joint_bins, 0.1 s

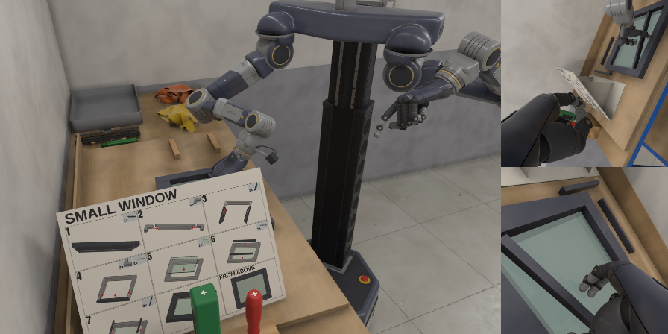R joints 37 57 -93 104 24 -104 82, 451 -157 45, -15 -14 -98, 90 -42 -8, 56, tips 15 11 124, 24 82 125, 6 82 125, -10 41 63, -22 40 57. L joints 95 87 -57 115 114 -72 -45, 400 302 330, 42 8 -90, -47 87 -14, 0, tips 33 -78 95, 29 -110 121, 6 -40 64, -10 -38 58, -22 -37 54. Torso joints 624. Base. Camera 1279 430 749, -73 -45 -51, -52 85 -1

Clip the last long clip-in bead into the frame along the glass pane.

128 128 128 128 128 128 128 149 128 128 128 128 128 128 128 128 128 128 128 128 128 128 128 128 128 128 128 128 128 128 0 128 128 128 128 128 128 128 128 128 128 128 128 128 128 128 128 128 128 128
